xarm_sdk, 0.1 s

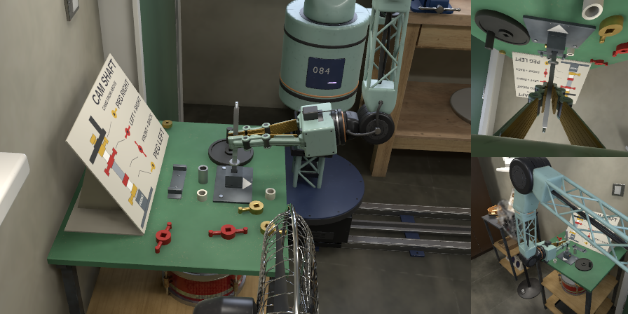R 736 -288 149, -2 -98 -21, 100 -2 0, 11. Camera 1955 -280 979, -81 -1 -59, -3 100 3
arm.set_servo_cartesian([735.8, -288.0, 149.5, -179.5, 78.1, 89.4])
arm.set_gripper_position(51)

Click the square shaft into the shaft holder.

arm.set_servo_cartesian([735.8, -288.0, 145.5, -179.6, 78.0, 89.4])
arm.set_gripper_position(0)
